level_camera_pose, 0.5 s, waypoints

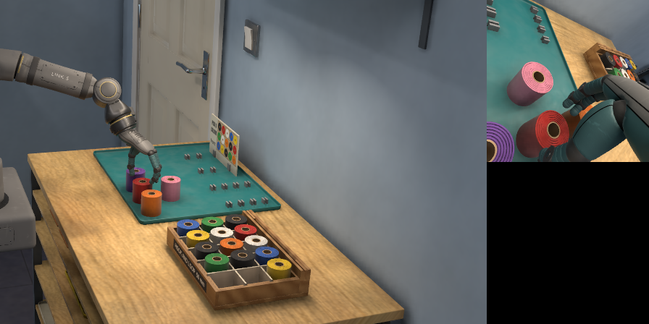R -193 732 1823, 0 100 0, 85 0 -53, 54, tips 12 6 104, 18 73 105, 3 73 105. Base. Camera 803, 2 35 94, 100 -7 0
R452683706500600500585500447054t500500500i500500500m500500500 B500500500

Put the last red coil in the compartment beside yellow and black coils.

R452687706500600500585500447029t501513499i499489499m500492500
